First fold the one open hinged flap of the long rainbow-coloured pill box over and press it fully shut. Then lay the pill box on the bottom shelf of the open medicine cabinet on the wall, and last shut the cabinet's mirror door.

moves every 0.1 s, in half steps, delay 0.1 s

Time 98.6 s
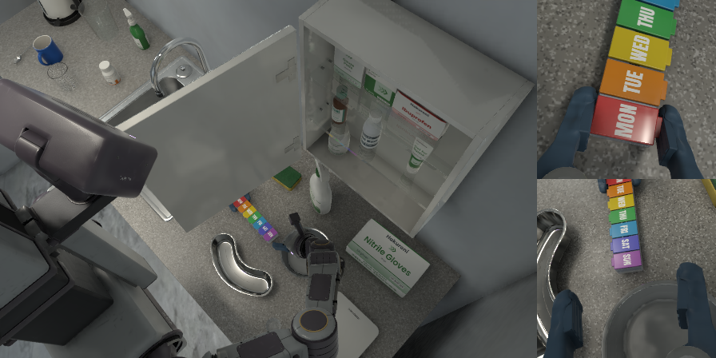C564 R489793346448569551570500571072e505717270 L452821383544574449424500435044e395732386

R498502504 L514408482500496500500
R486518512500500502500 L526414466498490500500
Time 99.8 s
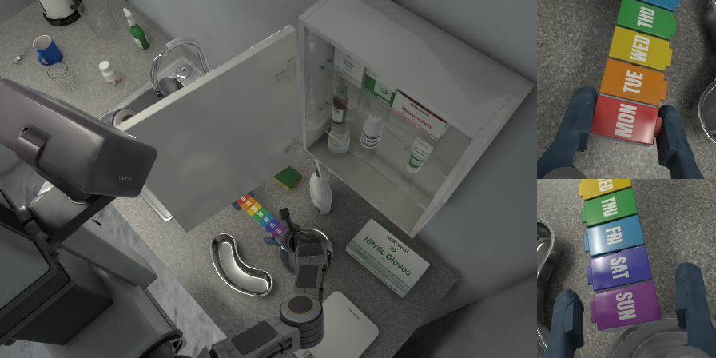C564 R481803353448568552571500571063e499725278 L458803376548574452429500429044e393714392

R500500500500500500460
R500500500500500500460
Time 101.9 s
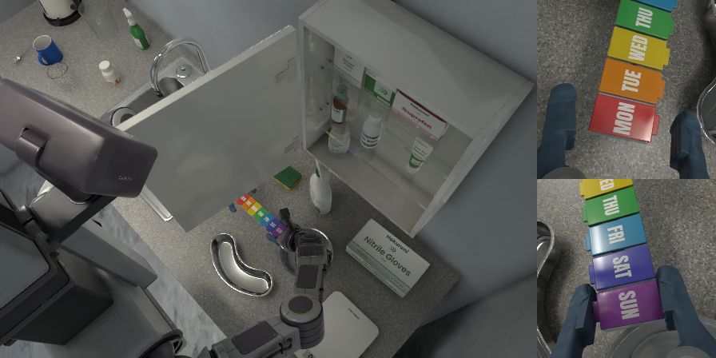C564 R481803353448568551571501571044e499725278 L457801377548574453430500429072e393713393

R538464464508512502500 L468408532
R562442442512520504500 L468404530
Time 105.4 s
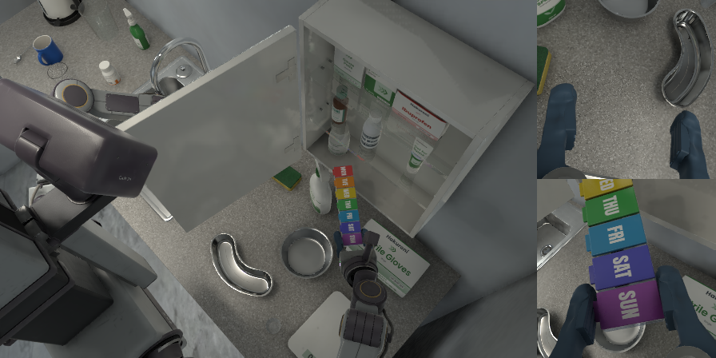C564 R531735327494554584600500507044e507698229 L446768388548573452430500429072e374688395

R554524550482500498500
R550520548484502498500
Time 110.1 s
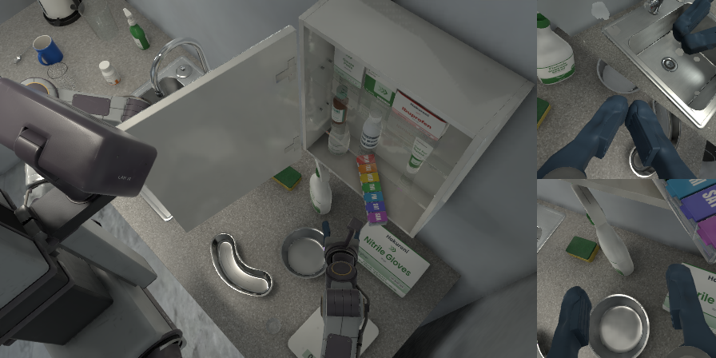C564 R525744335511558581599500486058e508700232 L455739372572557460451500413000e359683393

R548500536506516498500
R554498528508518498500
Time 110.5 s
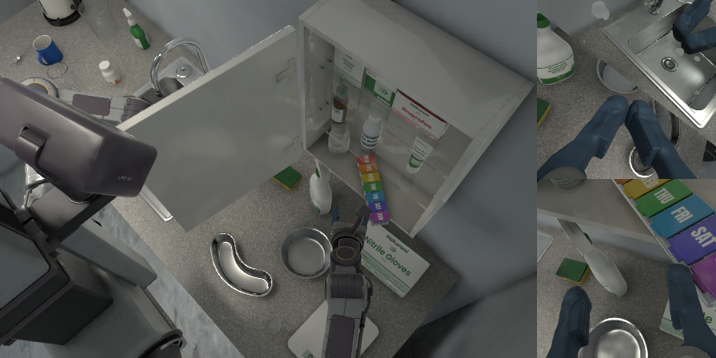C564 R534744343520554582597500476058e510701241 L455739372572557460451500413000e359683393

R560500526508520496500
R556500524506518496500
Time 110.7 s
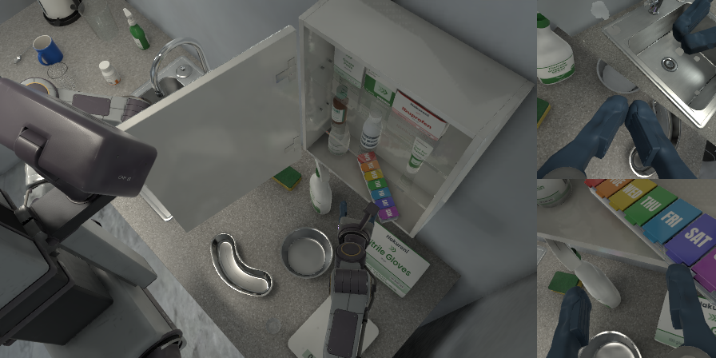C564 R539744346526552582595500470058e510702244 L455739372572557460451500413000e359683393

R548498520506516498500
R532498512504510498500
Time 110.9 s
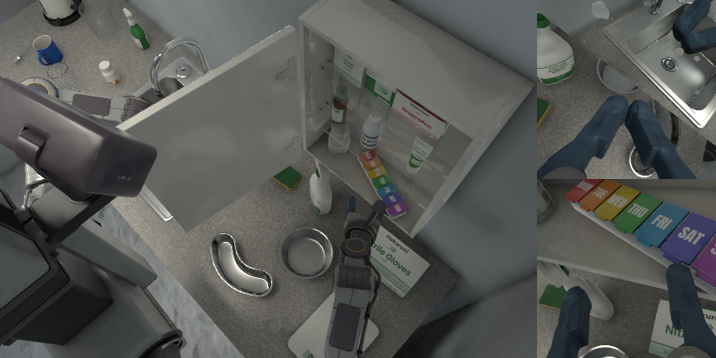C564 R544744348531550581594500465058e510702247 L455739372572557460451500413000e359683393

hold
hold
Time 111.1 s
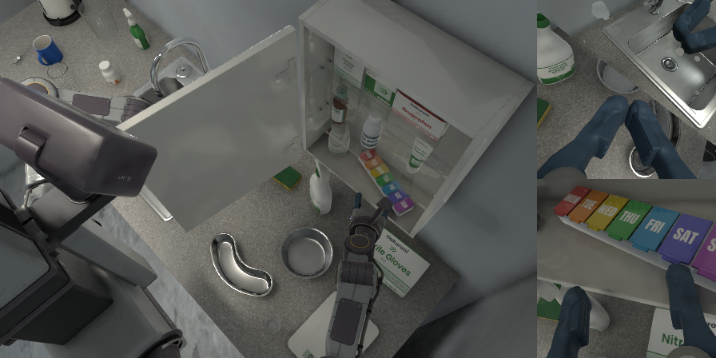C564 R546744349533549581593500462058e510703248 L455739372572557460451500413000e359683393

hold
hold
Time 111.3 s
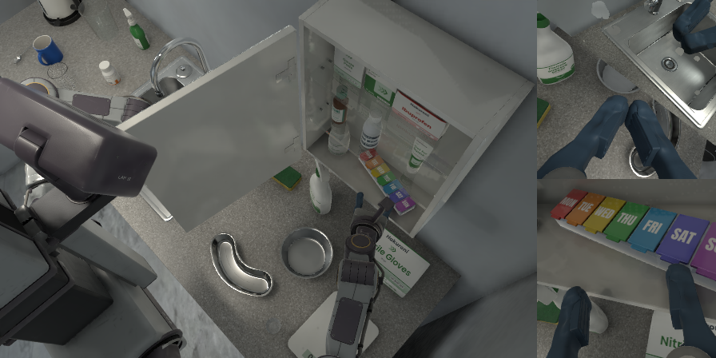C564 R547744349533549581592500462058e510703248 L455739372572557460451500413000e359683393

R472504472496502502514 L510500486
R446510442492502504500 L518500472
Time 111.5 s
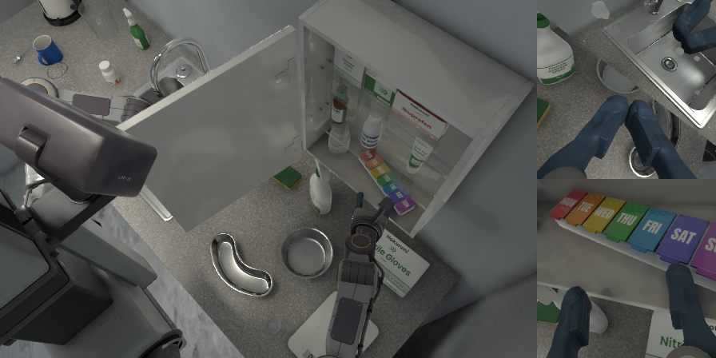C564 R546744349534549581592500462058e510702247 L455739372572557460451500413000e360683393

R438520412488502504500e494504416 L524500460500498498500
R452530400486502506500e488508412 L526498460
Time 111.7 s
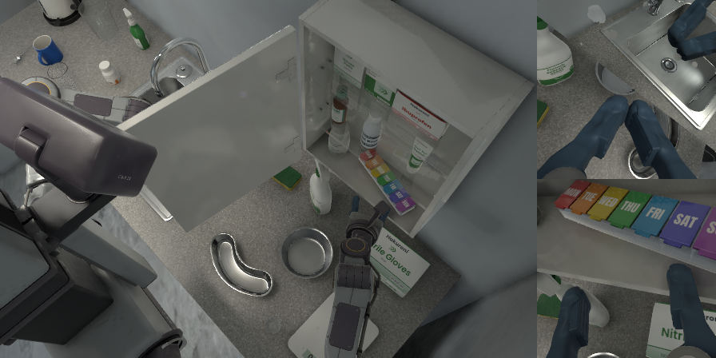C564 R542744345534550580592500461062e510702243 L456739370572557460451500413000e361682393

R470540392486504506500 L528500460500496500500
R484550386486506506500 L530500456500496500500
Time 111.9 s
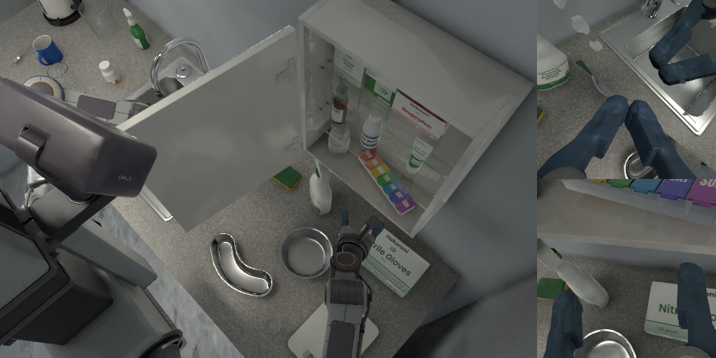C564 R537747333534555577592500460072e508703231 L459739365572556460452500412000e365681393

R494558380486506508500 L534500452500494500500
R500560376486506508500 L540500448500490500500
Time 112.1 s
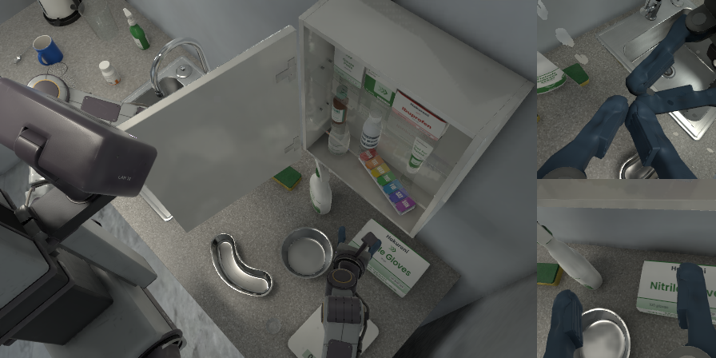C564 R535752323534558574591500458072e505704223 L462739362573557461453500412000e369680393

R504562374484506508500 L548500446500486500500
R504558382486506506500 L554498444500484500500
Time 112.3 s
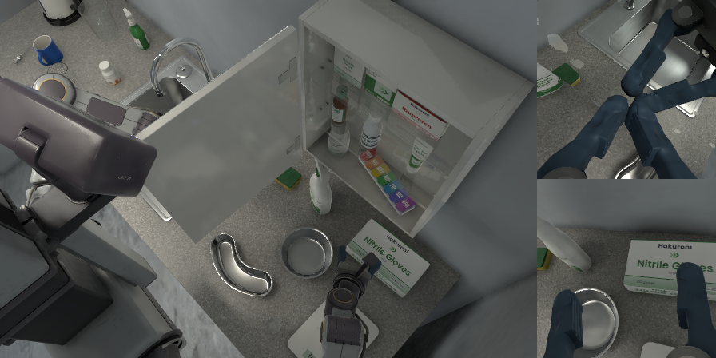C564 R535756315534561571590500457072e503704219 L465739358574557463455500411000e372679393

R502542418490504504500 L562498444498482500500
R502520460 L568498446500480498500
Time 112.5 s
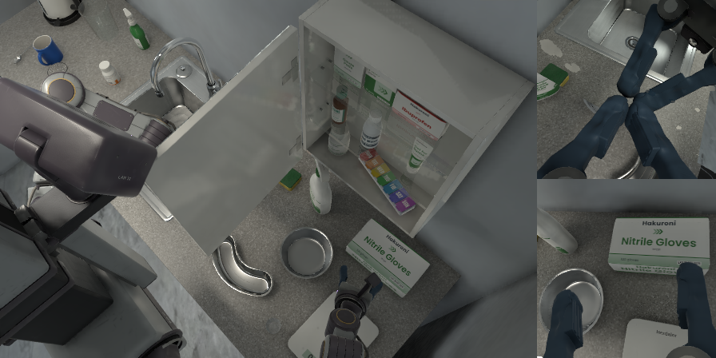C564 R536762302535566567589500454072e498706210 L471739352576557468461500408000e383677390

L572500452500480498500
R502500498 L574498458500480498500
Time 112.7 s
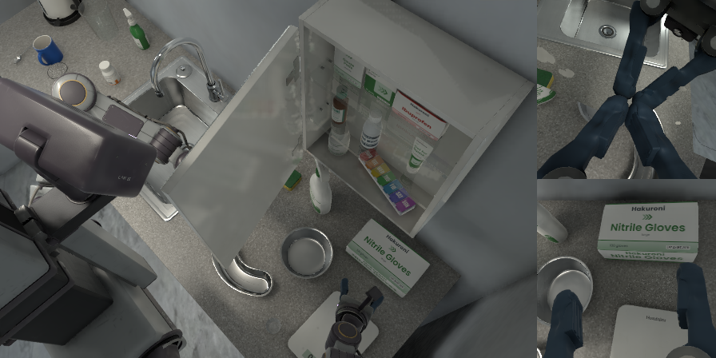C564 R536764299534566566589500454072e497706210 L477739347578557472466500406000e391676387

L578500466500480500500
L580498472500478500500
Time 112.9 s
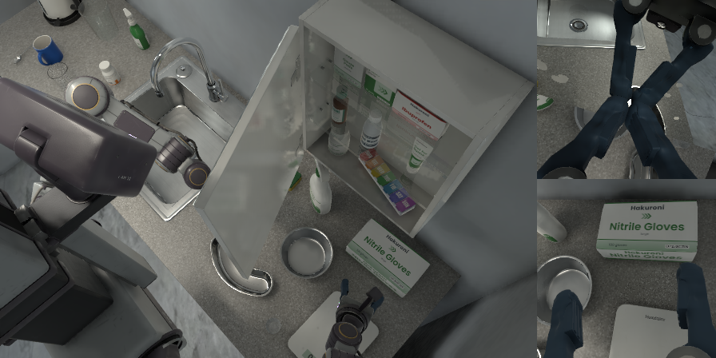C564 R536764299534567566589500454072e497706210 L482739344579557476471500404000e395675386

L584498478500478500500
L584498484500478500500
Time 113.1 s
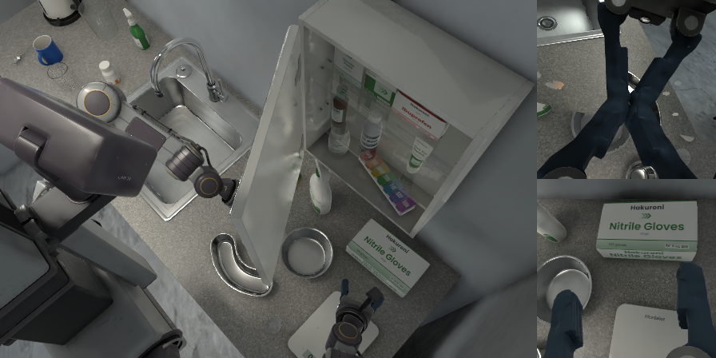C564 R536764299535567566589500454072e497706210 L491739341580557482478500402000e406675379

L586498492500480498500
L586498500500480498500
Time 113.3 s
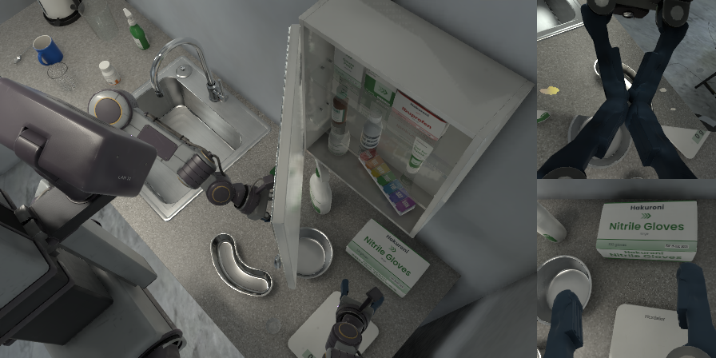C564 R536764299535567566589500454072e497706210 L499739339581557487485499401000e412676374

L584498508500480500500
L580498512500480500500
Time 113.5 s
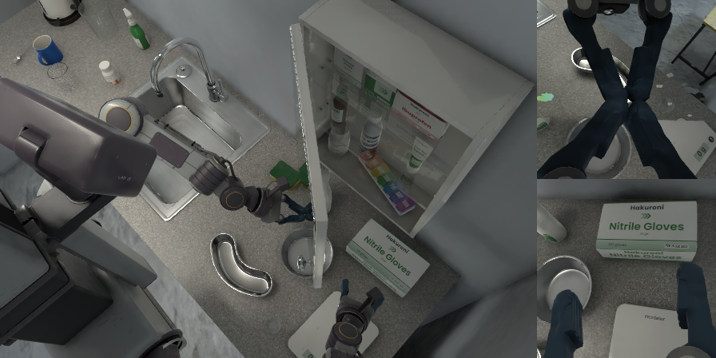C564 R536764299535567566589500454072e497706210 L507739339582556492490499400000e418678370

L574498516502480500500
L566498520502482500500
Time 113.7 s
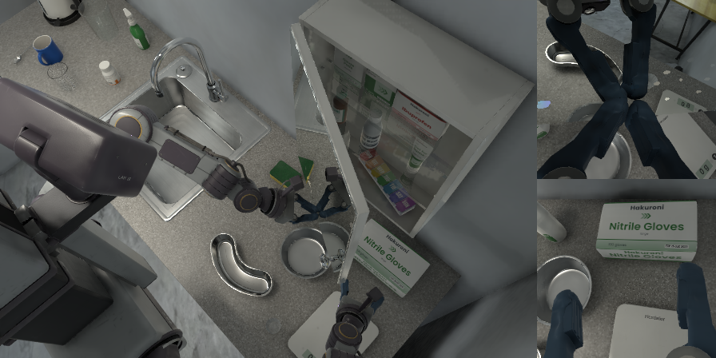C564 R536764299535567566589500454072e497706210 L512739340582557495495499400000e420679368

L558498524502484498500
L550498524500486498500
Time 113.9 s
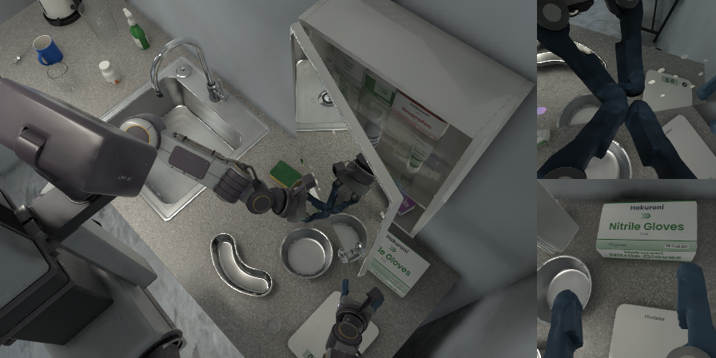C564 R536764299535567566589500454072e497706210 L520739342582557501501500400000e425682362

L544498524500488500500
L540500524500488500500
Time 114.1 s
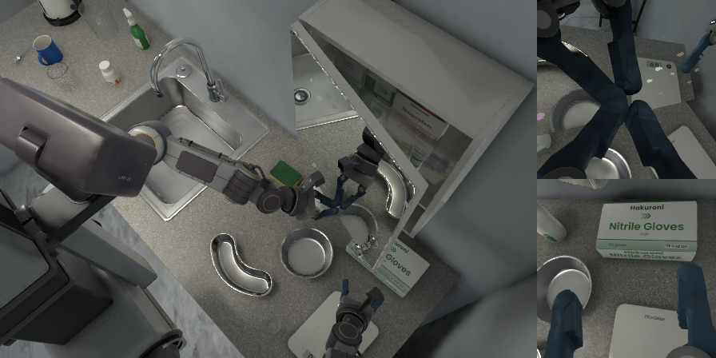C564 R536764299535567566589500454072e497706210 L523739343582556503504500400000e426684361

L534500522502490500500
L530500522502490500500
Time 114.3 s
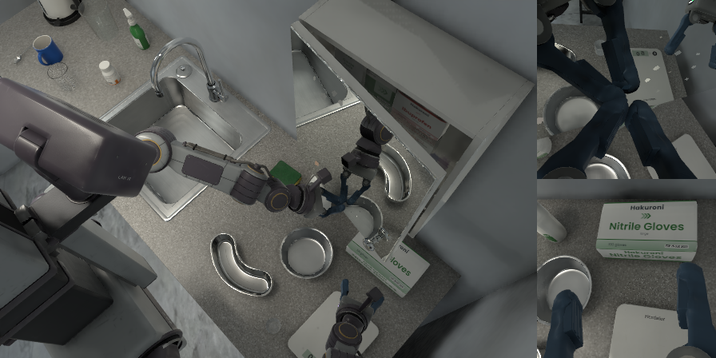C564 R536764299535567566589500454072e497706210 L528739345582557507509499400000e429687357

L526498522502492500500
L524500520500492500500
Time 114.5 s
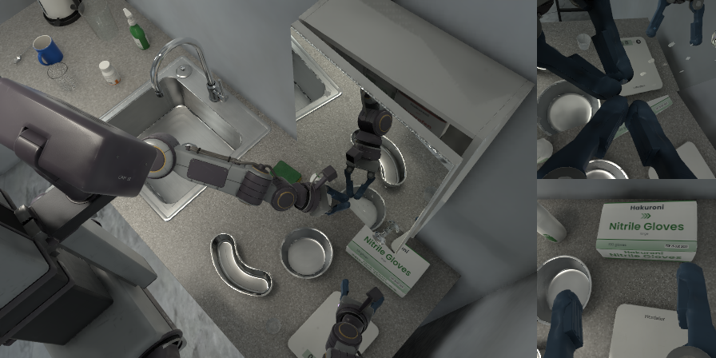C564 R536764299535567566589500454072e497706210 L530739347582557509511500401000e430688356

hold
hold
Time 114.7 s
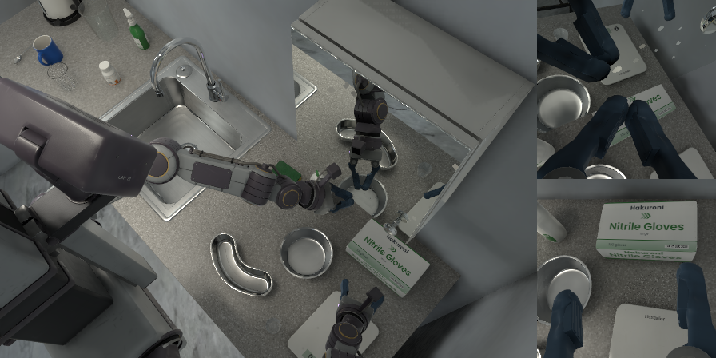C564 R536764299535567566589500454072e497706210 L532739349581557511513500401000e431690353

L502498502
hold
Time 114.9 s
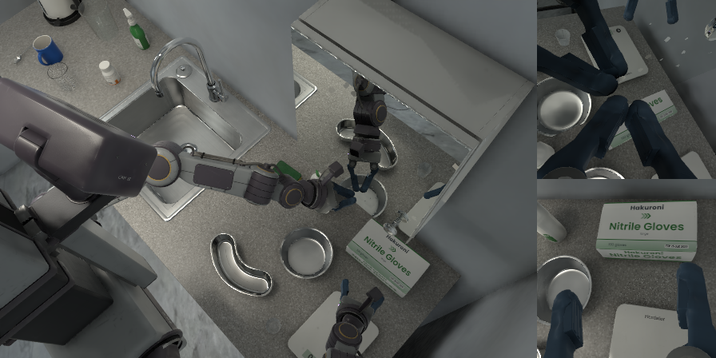C564 R536764299534567566589500454072e497706210 L533739349581557511514500401000e431690353

hold
L468502494
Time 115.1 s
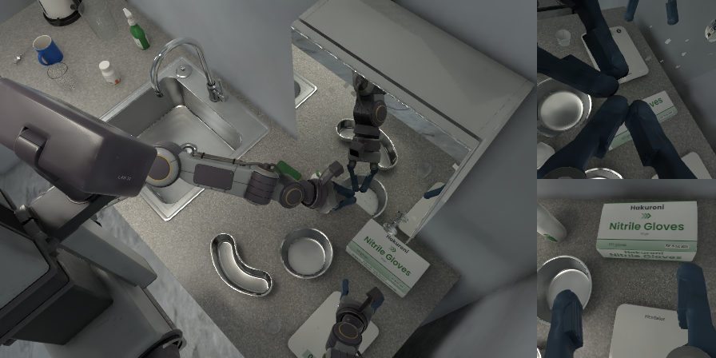C564 R536764299534567566589500454072e497706210 L533739349581557511514500401000e431690353

L438502488500500500540
L414500486500500500540
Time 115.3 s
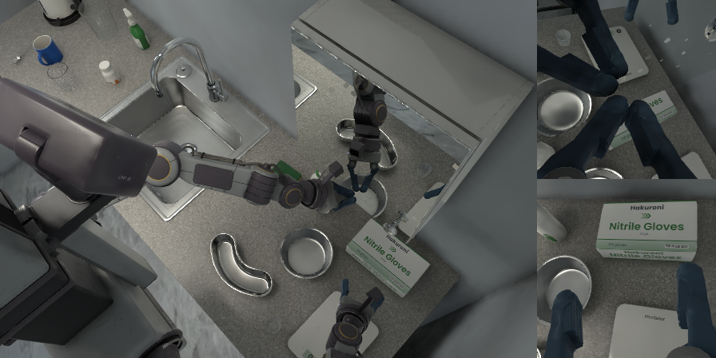C564 R536763299534567566589500454072e497706209 L530739348582557511514500401000e429687357

L412500484500500500540
L412500484500500500540
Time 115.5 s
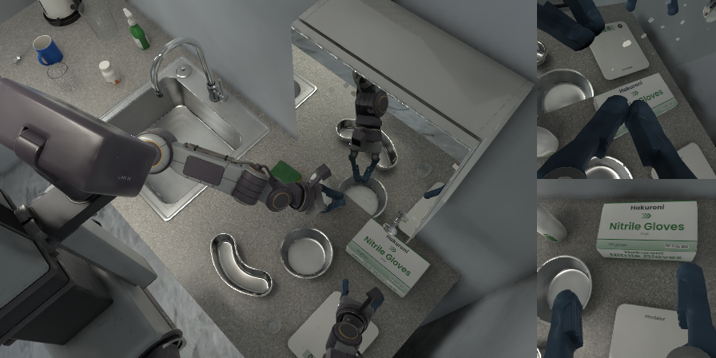C564 R536764299534567566589500454072e497706209 L522739347582556512514500401003e425683362

L412502484500500500540
L412502484500500500540
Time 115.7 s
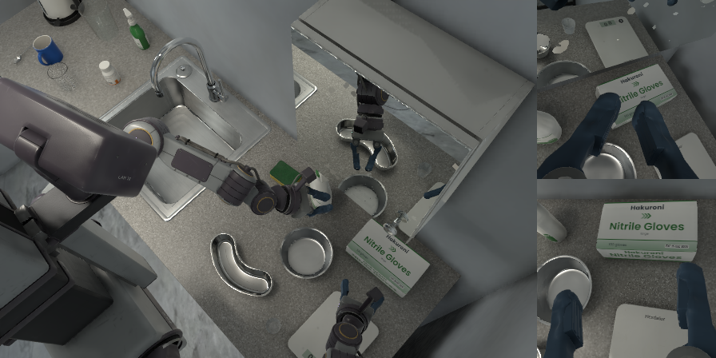C564 R536764299534567566589500454072e497706209 L516739346582556512514500401015e423681364

L416502484500500502540e466470524
L442502490500500502539e478476512
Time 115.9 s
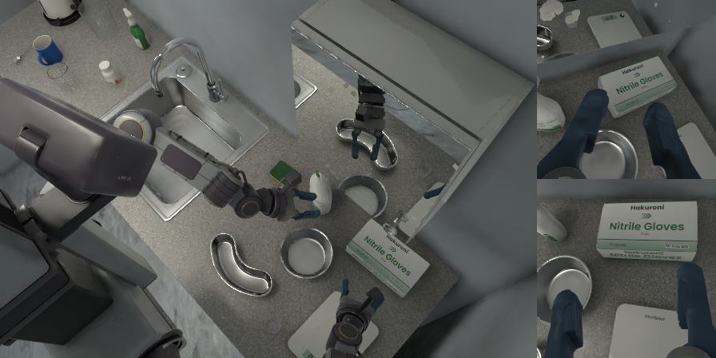C564 R536764299534567566589500454072e497706209 L506739344582556512514500401037e418677369

hold
L492502500
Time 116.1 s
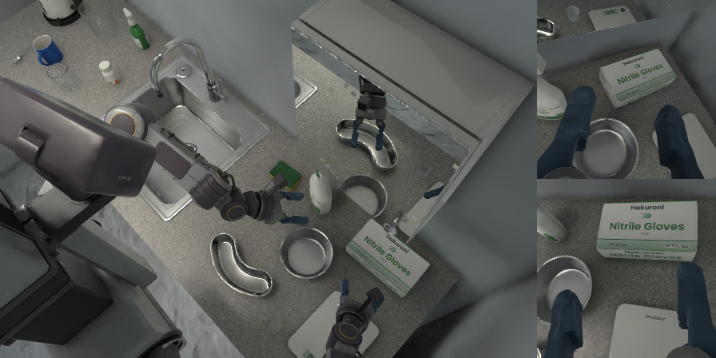C564 R536764299534567566589500454072e497705210 L501739343582556512514500401055e417676369

hold
hold
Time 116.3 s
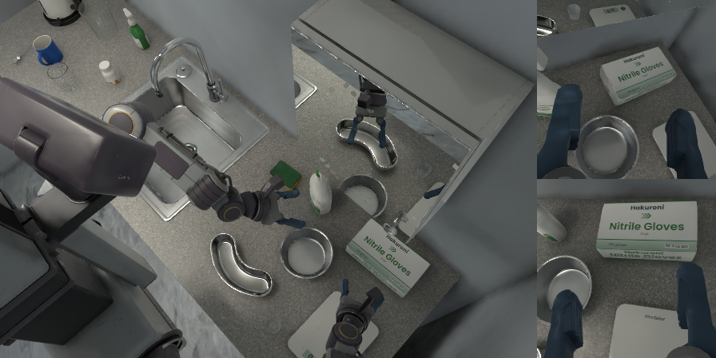C564 R536764299534567566589500454072e497705210 L501739343582556512514500401072e417675369

hold
hold
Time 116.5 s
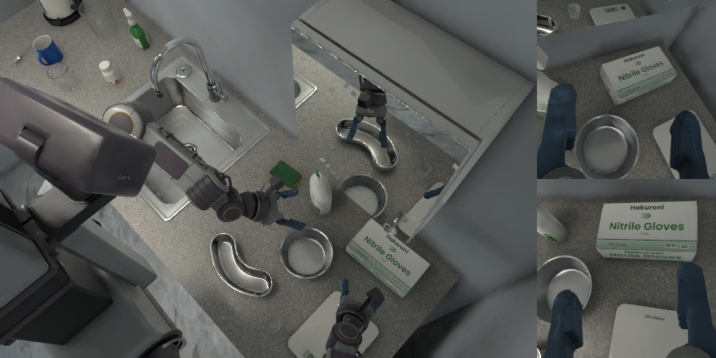C564 R536764299534567566589500454072e497705210 L501739343582556512514500401072e417675369

hold
hold
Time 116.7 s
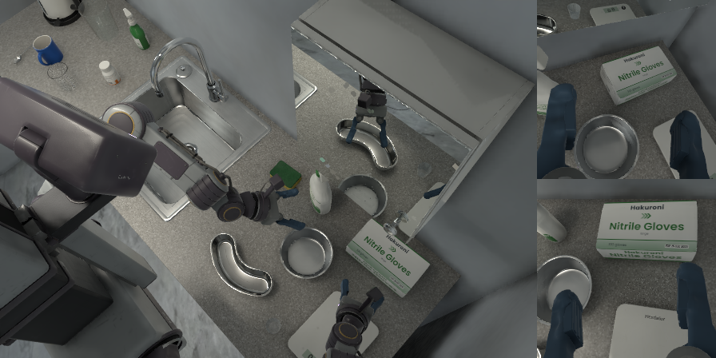C564 R536764299534567566589500454072e497705210 L501739343582556512514500401072e417675369

hold
hold
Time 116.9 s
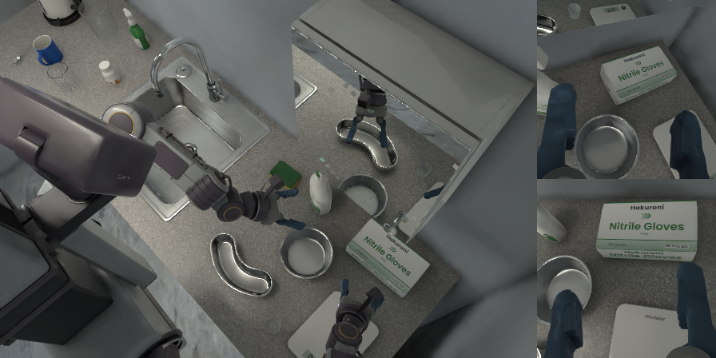C564 R536764299534567566589500454072e497705210 L501739343582557512514500401072e417675369

hold
hold
